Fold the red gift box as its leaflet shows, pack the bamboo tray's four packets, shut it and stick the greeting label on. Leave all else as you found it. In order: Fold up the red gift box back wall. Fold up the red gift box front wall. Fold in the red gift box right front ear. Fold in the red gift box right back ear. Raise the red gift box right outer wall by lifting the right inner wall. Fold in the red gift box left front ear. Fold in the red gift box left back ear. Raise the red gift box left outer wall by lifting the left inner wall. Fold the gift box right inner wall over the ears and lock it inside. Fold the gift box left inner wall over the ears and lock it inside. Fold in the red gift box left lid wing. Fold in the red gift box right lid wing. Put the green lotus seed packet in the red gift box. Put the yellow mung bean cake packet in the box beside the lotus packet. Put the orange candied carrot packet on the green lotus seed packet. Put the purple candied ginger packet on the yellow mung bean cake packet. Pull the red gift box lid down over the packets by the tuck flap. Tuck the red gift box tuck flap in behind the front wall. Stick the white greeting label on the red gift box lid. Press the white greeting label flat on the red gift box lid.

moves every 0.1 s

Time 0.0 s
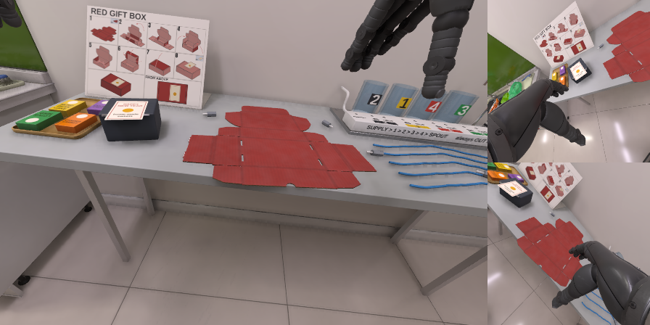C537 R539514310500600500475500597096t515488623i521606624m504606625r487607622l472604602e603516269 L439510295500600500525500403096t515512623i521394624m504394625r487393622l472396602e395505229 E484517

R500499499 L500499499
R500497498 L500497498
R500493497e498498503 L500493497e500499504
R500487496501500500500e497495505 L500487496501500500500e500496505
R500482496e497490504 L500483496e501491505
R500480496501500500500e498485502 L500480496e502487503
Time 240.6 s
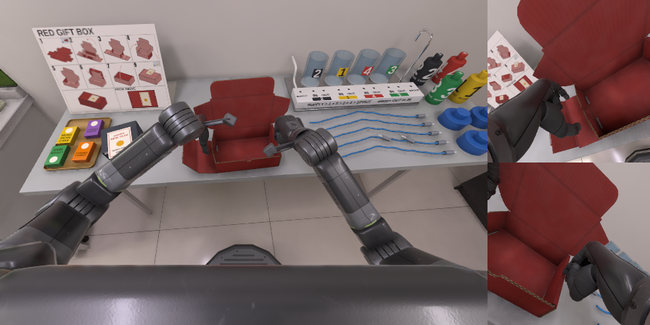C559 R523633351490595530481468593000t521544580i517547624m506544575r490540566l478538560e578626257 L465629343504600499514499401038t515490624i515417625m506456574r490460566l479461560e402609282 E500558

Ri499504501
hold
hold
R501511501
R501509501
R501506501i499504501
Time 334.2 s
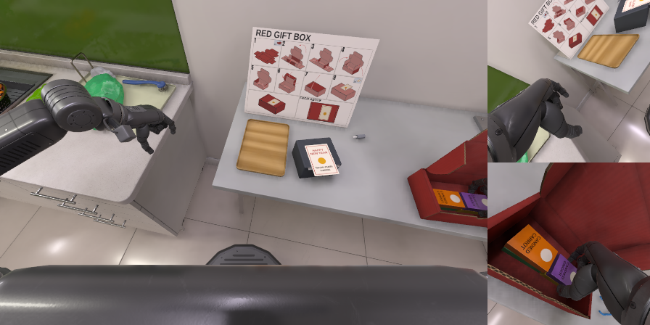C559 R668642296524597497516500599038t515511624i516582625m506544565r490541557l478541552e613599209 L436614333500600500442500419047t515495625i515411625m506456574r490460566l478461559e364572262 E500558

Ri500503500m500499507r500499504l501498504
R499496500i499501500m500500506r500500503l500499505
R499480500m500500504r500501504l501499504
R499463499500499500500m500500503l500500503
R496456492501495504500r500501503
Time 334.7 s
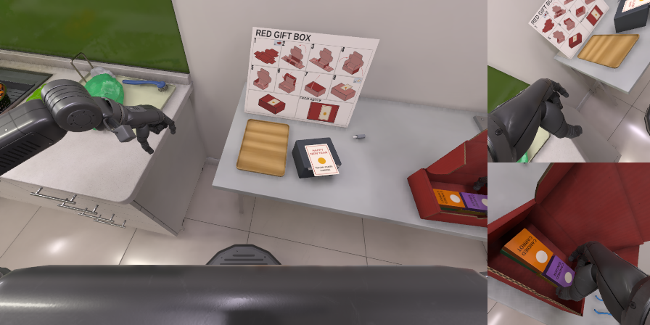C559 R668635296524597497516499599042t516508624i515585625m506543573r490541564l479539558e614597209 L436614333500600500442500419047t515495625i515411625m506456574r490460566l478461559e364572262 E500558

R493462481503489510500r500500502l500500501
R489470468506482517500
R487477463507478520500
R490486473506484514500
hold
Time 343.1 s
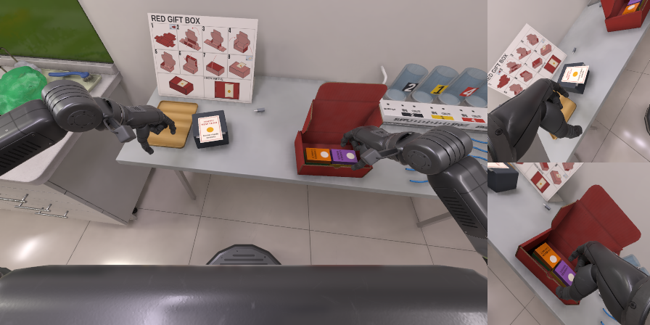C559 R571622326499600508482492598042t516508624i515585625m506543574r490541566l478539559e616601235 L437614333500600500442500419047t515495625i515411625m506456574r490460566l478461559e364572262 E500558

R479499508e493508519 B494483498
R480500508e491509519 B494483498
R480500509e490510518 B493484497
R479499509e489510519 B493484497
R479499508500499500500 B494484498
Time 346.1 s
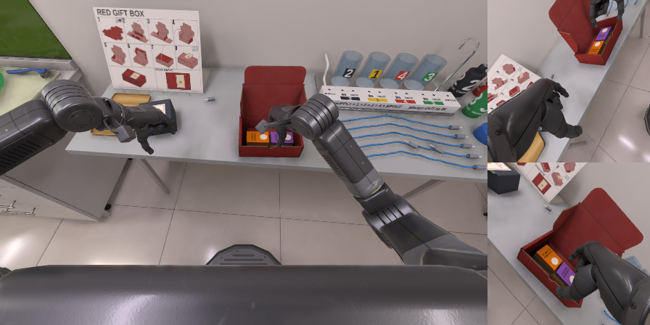C559 R520622346498600508477491597042t516508624i515585625m506543574r490541566l478539559e580616276 L437614333500600500442500419047t515495625i515411625m506456574r490460566l478461559e364572261 E500558

R489499503 B496490498
R489499504500499500500 B496491498
R489499504 B497491499
R490499504 B497491499
R490499503 B497491499
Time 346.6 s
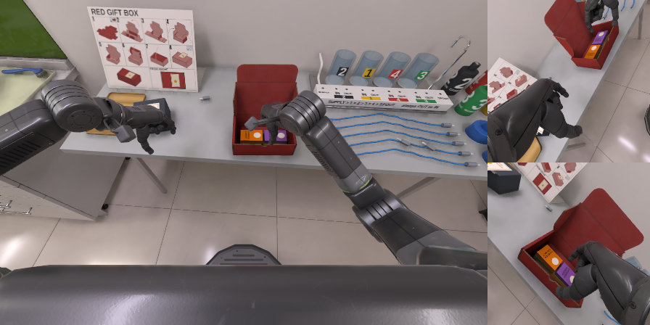C559 R514622348498600508476492597042t516508624i515585625m506543574r490541566l478539559e575616279 L437614333500600500442500419047t515495625i515411625m506456574r490460566l478461559e365572262 E500558

R492499503 B497492499
R492499502 B497493499
R492499502 B497493499
R492499502 B497493499
R493499502 B498493499
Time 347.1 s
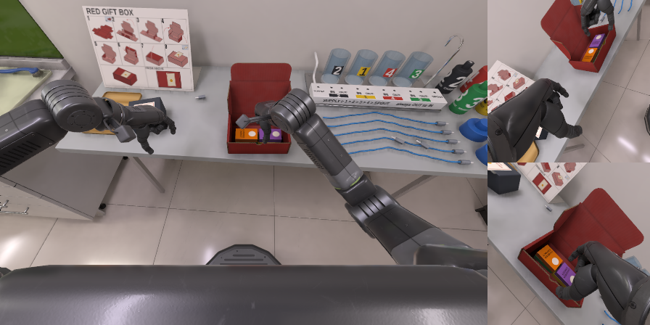C559 R509622349498600508476492597042t516508624i515585625m506543574r490541566l478539559e571615281 L437614333500600500442500419047t515495625i515411625m506456574r490460566l478461559e365572261 E500558

R494499502 B498494499
R494499502501499500500 B498495499
R494499501 B498495499
R495499500 B498495499
R496499501 B498496499
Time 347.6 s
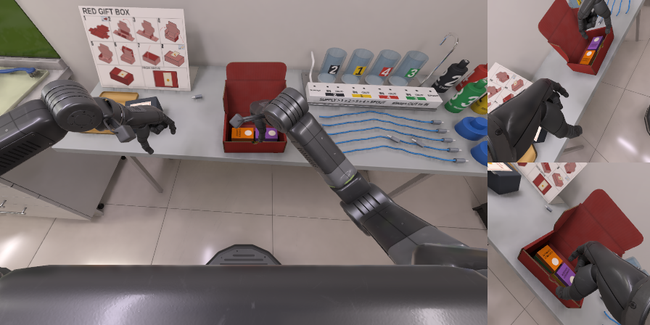C559 R506622350498600509475491596042t516508624i515585625m506543574r490541566l478539559e569615282 L437614333500600500442500419047t515495625i515411625m506456574r490460566l478461559e365572261 E500558

R497499501 B498496500
R497499501 B499497500
R497499500 B499497500
R498499501 B499497499
R498500500
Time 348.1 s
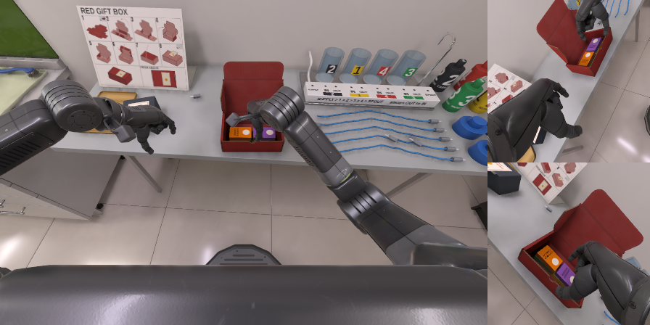C559 R504622351498600509475491596042t516508624i515585625m506543574r490541566l478539559e567615283 L437614333500600500442500419047t515495625i515411625m506456574r490460566l478461559e365572261 E500558

B500498500
R500499499
R499499500
hold
hold
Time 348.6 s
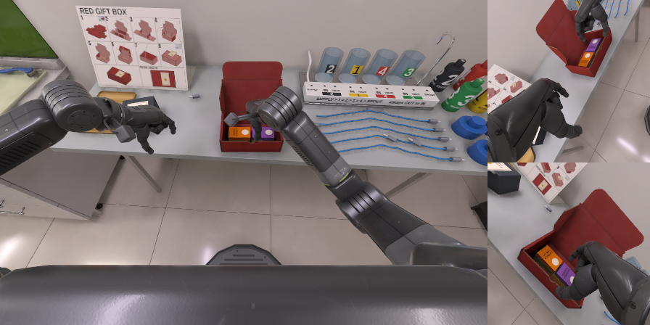C559 R503622351498600509475491596042t516508624i515585625m506543574r490541566l478539559e566615283 L437614333500600500442500419047t515495625i515411625m506456574r490460566l478461559e364572261 E500558

hold
hold
hold
R507500477510494505500 L509510480507500495500
R512500455519488509500 L516520462514499491500
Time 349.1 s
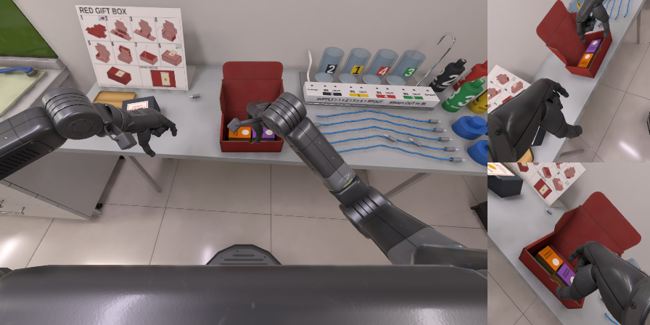C559 R505623347494599516471483594042t516508624i515585625m506543574r490541566l478539559e569616280 L439617329504600505442506418047t515495625i515411625m506456574r490460566l478461559e364572258 E500558

R515500444522485510500 L520523452516500489500
R513497449520487510500 L519517457515501490500
R512500456518488509500 L516516465512501491500
R513502454520487510500 L510511479508501494500
R514502452521485510500
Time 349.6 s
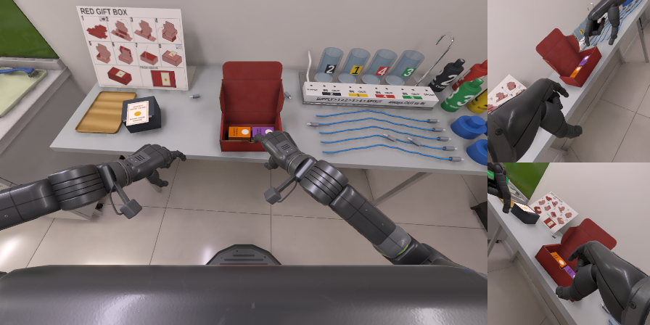C559 R509622325473585545458447574042t516508624i515585625m506543574r490541566l478539559e593621249 L446624314518595525444531423047t515495625i515411625m506456574r490460566l478461559e359567244 E500558

R510501464515489508500 L501500501
R505500484
hold
hold
hold
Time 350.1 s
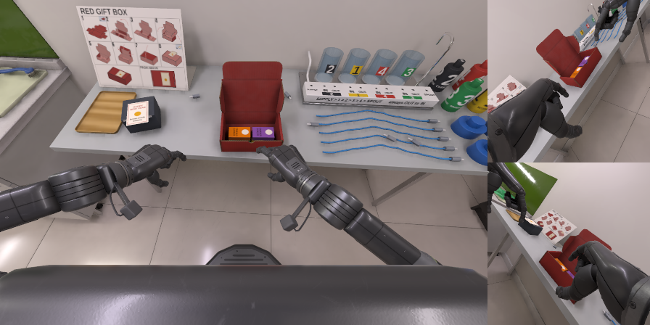C559 R511622318465579551456438565042t516508624i515585625m506543574r490541566l478539559e601617234 L446624314518595525444531423047t515495625i515411625m506456574r490460566l478461559e359567243 E500558

hold
hold
R502500500
hold
R502500501
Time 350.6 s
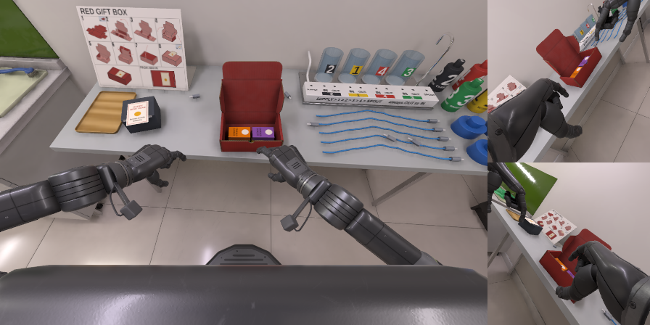C559 R511622318465579551456438565042t516508624i515585625m506543574r490541566l478539559e601617234 L446624314518595525444531423047t515495625i515411625m506456574r490460566l478461559e359567243 E500558

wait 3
Lt503499500i500498500m500500501
Lt528483500i502488498m499499515r500500502l501500501
Lt551458488i505468490m498476543r499493531l500500513
Lt553434470i507458481m497424546r494454554l493481539
Lt525424455i509464479m499394513r493409538l484442540
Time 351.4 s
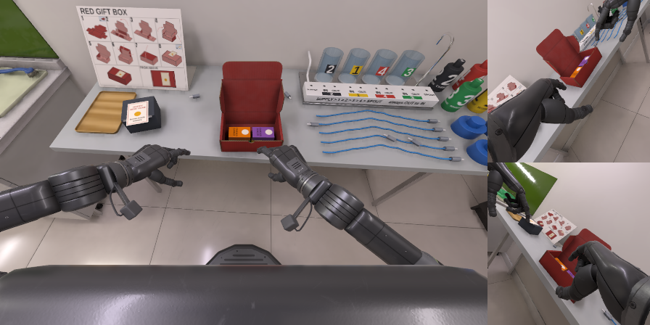C559 R511622318465579551456438565042t516508624i515585625m506543574r490541566l478539559e601617234 L446624314518595525444531423037t564460616i519382617m504435617r489454597l479461575e359567243 E500558

Lt492436457m500413485r494405505l479422516
Lt481462474i504491492l485434489
Lt490486489i502493493m501489489r499479486l496470485
Lt494495497m500497497r500492492l502491493
Rt503502501i500503500m500500501 Lt496498500r500495494l501496496
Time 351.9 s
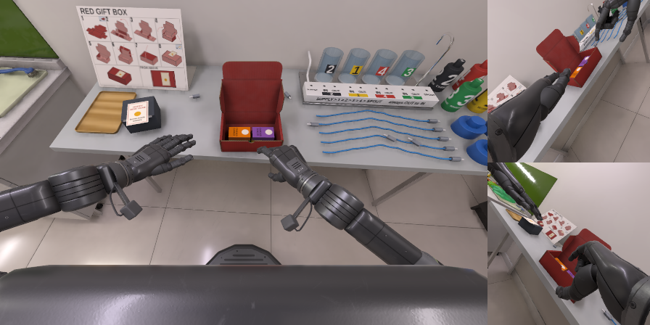C559 R511622318465579551456438565042t516508624i515585625m506543574r490541566l478539559e601617234 L446624314518595525444531423030t560398574i526358598m504347602r483359602l460381589e359567243 E500558

Rt527517500i502515498m499502514r500499504l501500501 Lt496498500
Rt550541488i506535489m498524543r499504529l500498511 Lt498499501
Rt552563470i508546479m497575547r495542553l493518539 Ll500498497
Rt525573455i509539477m499606514r490595534l482560540
Rt494561459i507524482m500588486r492598505l480583514
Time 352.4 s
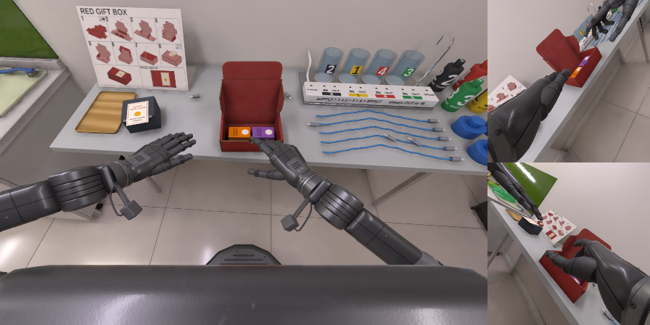C559 R511622318465579551456438565039t575566600i522631608m503609627r484577620l474554597e601617234 L446624314518595525444531423029t556396575i526357597m504347602r483356597l461378587e359567243 E500558

Rt482538473i504512489m501543476r498566479l484565492 Ll499498498
Rt486515491i502505495m501511489l494531482
Rt492505498i501503498m500503496r501507493l501509492
Rl502504495e506495505 Ll500498498
Rt498501500e513488514
